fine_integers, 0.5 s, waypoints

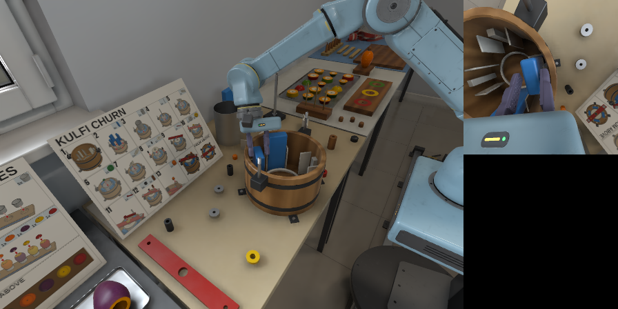R 545 305 150, -35 36 -86, 71 71 1, 31. Base. Camera 240 742 564, 52 -59 -62, -78 -62 -6
54480,30487,15019,-10067,-24425,-2799,3135,0,0,0

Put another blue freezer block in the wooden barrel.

58253,27775,21274,-9336,-26222,-1809,7070,2,-5,0
